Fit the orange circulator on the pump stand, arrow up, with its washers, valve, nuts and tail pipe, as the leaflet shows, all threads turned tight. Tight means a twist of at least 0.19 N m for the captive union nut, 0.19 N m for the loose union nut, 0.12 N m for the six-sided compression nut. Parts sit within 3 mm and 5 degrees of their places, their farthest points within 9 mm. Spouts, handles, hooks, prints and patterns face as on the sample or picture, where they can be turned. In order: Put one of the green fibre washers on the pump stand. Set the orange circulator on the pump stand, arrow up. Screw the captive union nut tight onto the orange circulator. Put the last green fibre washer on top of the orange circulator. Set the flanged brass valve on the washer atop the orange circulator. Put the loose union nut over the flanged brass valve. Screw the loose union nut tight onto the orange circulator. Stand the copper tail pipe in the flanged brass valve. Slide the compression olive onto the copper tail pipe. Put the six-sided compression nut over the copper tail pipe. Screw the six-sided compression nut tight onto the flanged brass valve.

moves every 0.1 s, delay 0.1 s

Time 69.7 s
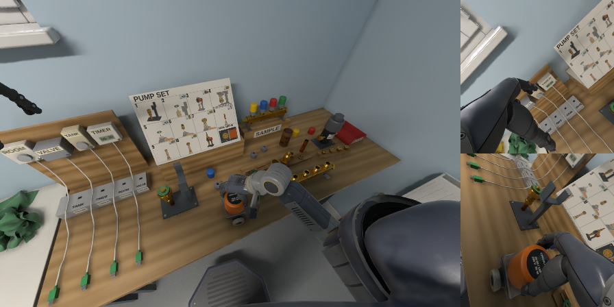C548 R506640314500600501411500545077t516499626i524590626m506591626r490543556l478542551e586624265 L389550313500600500525500403096t515512623i523394624m506394625r490460566l478461559e374556241 E486549

Rt499499500i500503500m500503500
Rt499500500i500504500m500505500
Rt499500500i500505500m500505500
Rt499497499i500512499m500513500r500498504l501498504
Rt499496499i500511499r500499504l500499503
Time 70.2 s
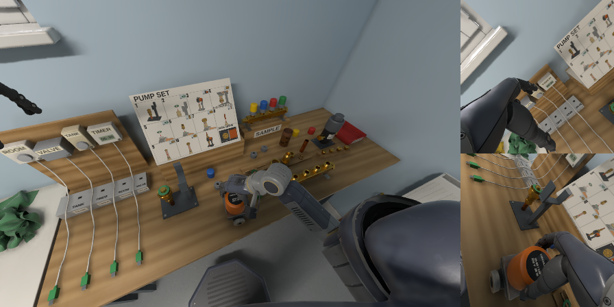C548 R506640314500600501411500546087t516492624i524594626m506595626r490543556l478542551e586624265 L389550314500600500525500403096t515512623i523394624m506394625r490460566l478461559e374556241 E486549

Rt500496499r500498507l501498506
Rt500497499l500499503
Rr500499505l500500503
Rr500500502l500500502
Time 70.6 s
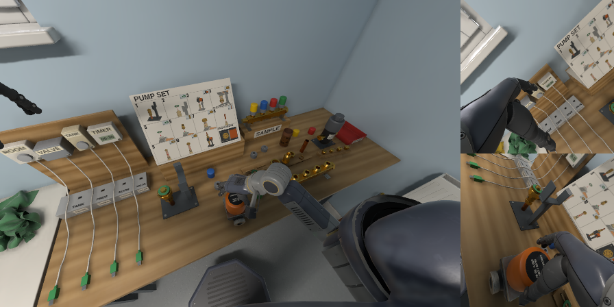C548 R506640314500600501411500545096t515486622i524605624m506606626r490540563l478539557e586624265 L389550313500600500525500403096t515512623i523394624m506394625r490460566l478461559e374556241 E486549

Rr500500502
Rt500502501
Rl501500501
Rt500502501
Rt500502501
hold
R501499499
R501494499
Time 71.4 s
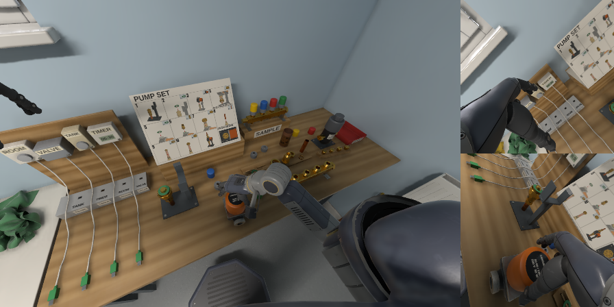C548 R506640314501600500411500545096t515487623i524605624m506606626r490540566l479539559e586624265 L389550313500600500525500403096t515512623i523394624m506394625r490460566l478461559e374556241 E486549

R501489499t500502501
R502483500500497500500
R503479499499493500500t500499500
R502479499499482500500
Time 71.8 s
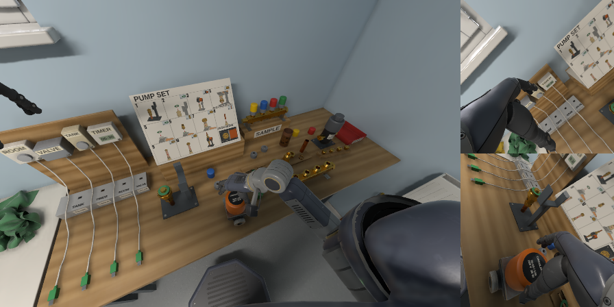C548 R506635314501600500410500544096t515489623i524605624m506606626r490540566l479539559e586623268 L389550313500600500525500403096t515512623i523394624m506394625r490460566l478461559e374556241 E486549

R501480499500471500500
R501484500500464501500
R501490500500461501500
R501494499500460500500
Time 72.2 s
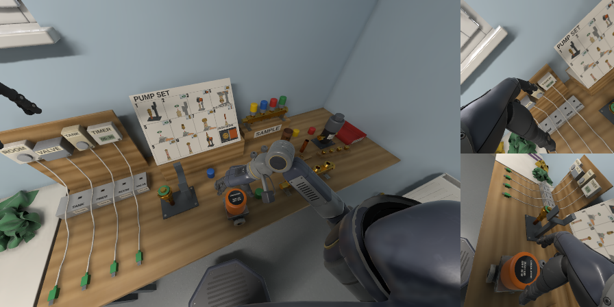C548 R506627314501600500400501505096t515488623i524605624m506606626r490540566l479539559e589616284 L389550313500600500525500403096t515512623i523394624m506394625r490460566l478461559e374556241 E486549

R500496498500460500500
R500498498499460500500
R501499499499460500500
R501500499500460501500e487475533
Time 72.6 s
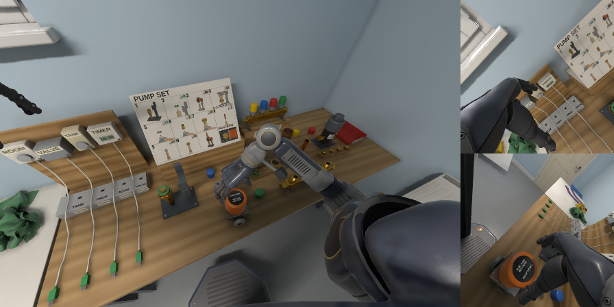C548 R506625314501600500415501447096t515488623i524605624m506606626r490540566l479539559e587607299 L389550313500600500525500403096t515512623i523394624m506394625r490460566l478461559e374556240 E486549

R501500499500463501500e492465534
R501500499500478500500
R501500499500493500500e497489508
hold
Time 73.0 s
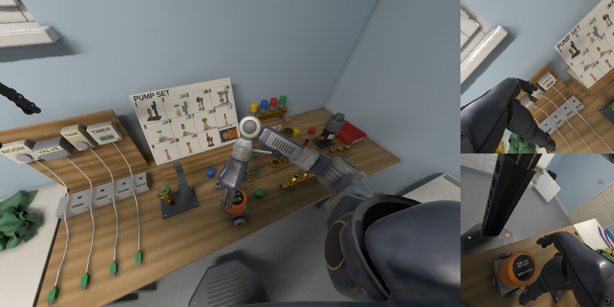C548 R506625314500600500451500413096t515488623i524605624m506606626r490540566l479539559e583595311 L389549313500600500525500403096t515512623i523394624m506394625r490460566l478461559e374555240 E486549

hold
hold
hold
R503513499501501500500
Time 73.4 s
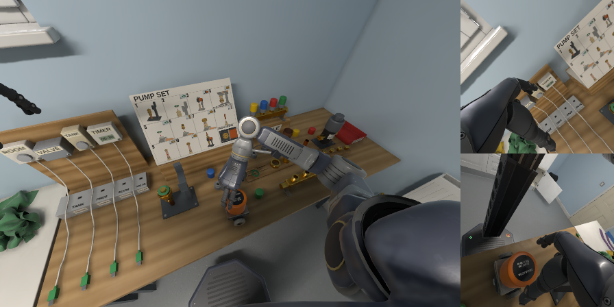C548 R506625314500600500452500412096t515488623i524605624m506606626r490540566l479539559e583594311 L389550313500600500525500403096t515512623i523394624m506394625r490460566l478461559e374556240 E486549

R505525498501502500500
R504527498
R502524499
R501519500
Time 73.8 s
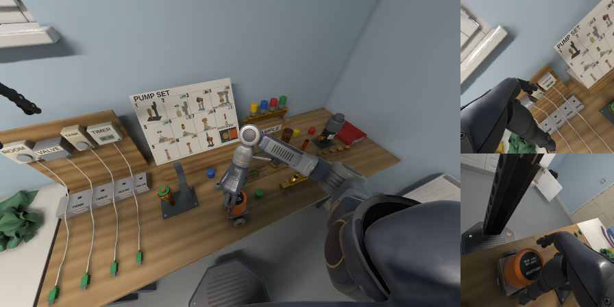C548 R507634314500600500451500413096t515488623i524605624m506606626r490540566l479539559e584599308 L389550313500600500525500403096t515512623i523394624m506394625r490460566l478461559e374556240 E486549

R501513500
R501506499
hold
hold
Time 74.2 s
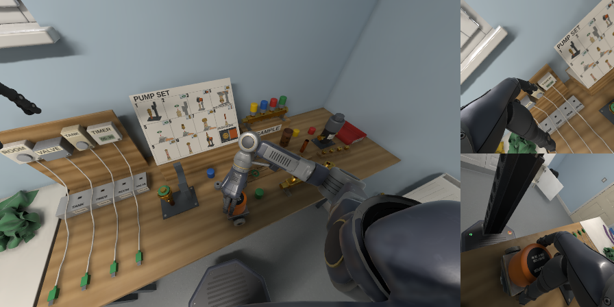C548 R508640314500600500451500413096t515488623i524605624m506606626r490540566l479539559e584602305 L389550313500600500525500403096t515512623i523394624m506394625r490460566l478461559e374556240 E486549

Rt500506502i500496501m500496500
R501500499500501500500t500507502i500495501m500495500
Rt500506501i500494500
R501499498t500504500i500495500m500496500
Rt500503500i500495500m500496500
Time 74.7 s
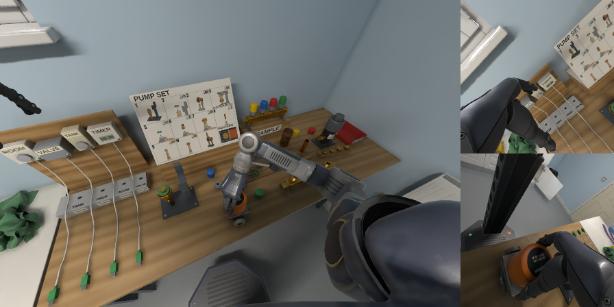C548 R508640314500600500450500413091t515494625i524600625m506602626r490540566l479539559e584602305 L389550313500600500525500403096t515512623i523394624m506394625r490460566l478461559e374556240 E486549

Rt500504500i500495500m500496500
Rt500504500i500495500m500496500
Rt500504500i500499500m500496500
Rt500504500i500501500m500496500
Rt500499500m500495500
Rt500505501i500496501m500497500
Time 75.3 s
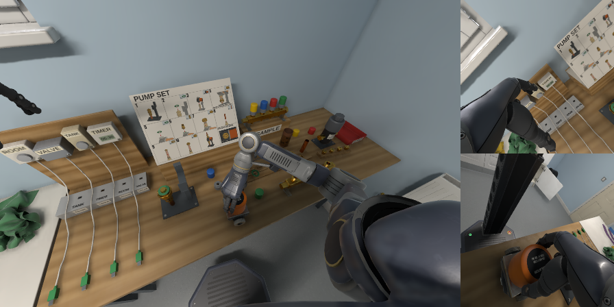C548 R508640314500600500450500413079t515500625i524594626m506594626r490540566l479539559e584602305 L389550313500600500525500403096t515512623i523394624m506394625r490460566l478461559e374556240 E486549

Rt500521500i499488501m500490499r500500498l500500499
Rt502537497i499481500m500483498r500500497l500500497
Rt502541495i499479500m500480498
Ri498479500r500500497l501501498
Rm500480497r500500497l501501498
Rl501501498
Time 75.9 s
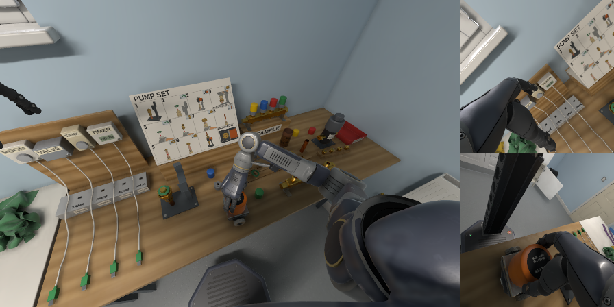C548 R508640314500600500450500413076t515502625i524593626m506593625r490540562l479540556e584602305 L389550313500600500525500403096t515512623i523394624m506394625r490460566l478461559e374556240 E486549

Rr500500497l500500498
hold
Rr500501497l500500498
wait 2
R500498499500505501500r500501498l500501499 L510504497501500499500t500492501i500511501m500508500e499500494
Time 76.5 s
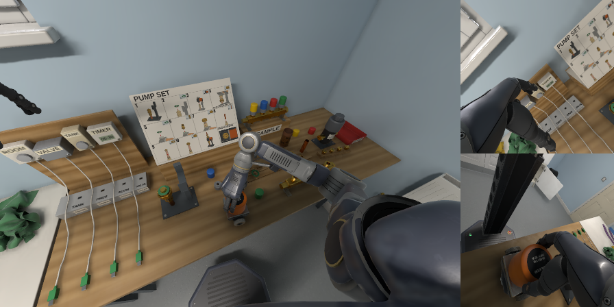C548 R508640314500600500450500413076t515502625i524593626m506593625r490541558l479541552e584602305 L389550313500600500525500403096t515512623i523394624m506394625r490460566l478461559e374556240 E486549

R500497500499510501500 L520510496501499498500t500488501i500515501m500512500e498500488
R500496500499513501500e508503492 L528515495501498496500t500488501i501513500m500512500e498498485
R501497499500515501500r500502499l500501499e509503490 L532518494502498495500t500489500i501504500m500512500e499495482
R502497499500516501500 L534519494502499495500t500494500i500504500m500505500e499497484
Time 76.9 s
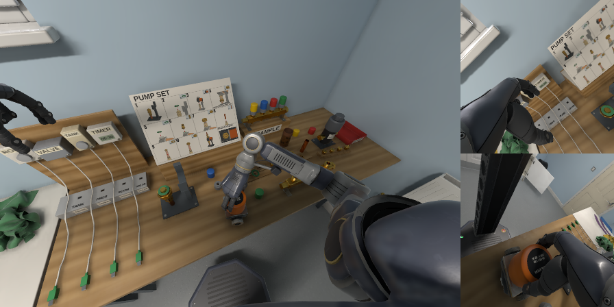C548 R507640314500600500437500422076t514503625i524593626m506593625r490542556l478541551e586603303 L398555312504600502527500404077t515500624i524410625m506406625r490460566l478461559e373555236 E486549

R502497498499516500500 L535519493502499495500t500495500i500503500m500504500e499504492
R501497498499516500500t506540495 L536519493502498495500t500493500i500506500m500503500r500500499
R501497498500517501500 L535520494502498495500t500499500i500501500m500502500r500499500
R501497497500518501500 L534520494502498495500
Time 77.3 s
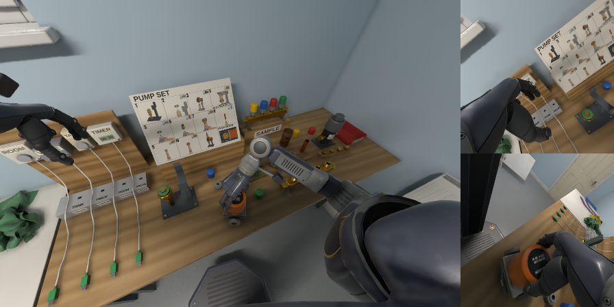C548 R507640314500600500420500440076t513502625i524593626m506593625r490543556l478542551e590606296 L414564310511599505529501404063t515492624i524414625m506413625r490460566l478461559e373556231 E486549

R500497497499518500500 L534519493502498495500
R500497497499518501500 L534519493502498495500i500499500e501507509
R500497498500518501500 L534520494502499495500e501505509
R499496498500518501500 L534520493502499495500
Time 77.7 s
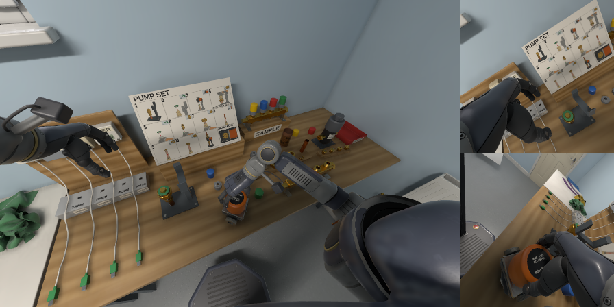C548 R507640314500600500407500464076t514502625i524593626m506593625r490543556l478542551e593610289 L429573308519598508532502405066t515494624i524413625m506413625r490459566l478461559e373560235 E486549

R499497498500519501500 L534519494502498495500
R500497498500518501500 L533519494502498495500
R500497499500518500500t506540495m499480498e502505486 L533520493502498494500
R500497499500517500500 L534520493502498495500
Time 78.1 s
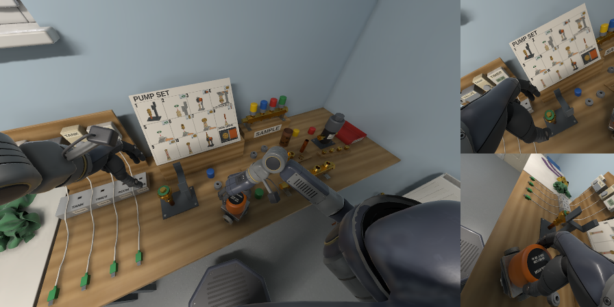C548 R507640314500600500400500494076t514502625i524593626m506593625r490543556l478542551e594614279 L446583306527595512535502406066t515494624i524413625m506413625r490459566l478461559e374563244 E486549

R500497498500516501500 L534520494502498495500
R500497499500516501500 L534520494502498495500e509500531
R500497499500515500500 L534520494502498495500e512498534
R500499498500514500500 L533520494502498495500
